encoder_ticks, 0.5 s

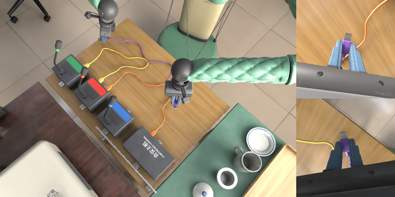R joints 96 65 -111 130 -111 86 -51, 597 -336 52, 12 -22 -97, -87 -49 0, 15. L joints 99 40 -109 112 -105 77 -82, 758 139 84, 24 11 -97, 40 -92 -1, 15. Torso joints 567. Camera 1124 164 1017, -33 -14 -93, -45 89 2
3136,2784,790,3530,790,3023,1463,15,3171,2498,805,3318,858,2920,1116,15,567

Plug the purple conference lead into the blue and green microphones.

3153,2785,778,3457,780,2937,1161,0,3156,2410,819,3222,876,2848,874,0,571
